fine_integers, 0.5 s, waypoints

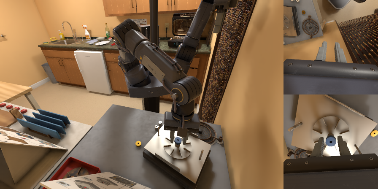R 605 -106 113, 0 0 -100, -39 -92 0, 34. L 362 159 442, 0 0 -100, -61 79 0, 20. Base. Camera 884 -286 539, -82 15 -56, 22 97 -6
60536,-10557,11257,30760,-6301,66,3403,36236,15939,44218,-10134,29677,40,1955,0,0,0

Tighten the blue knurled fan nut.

60451,-10530,11298,30740,-6357,47,3,36240,15994,44209,-10082,29772,67,1955,1,-4,-2
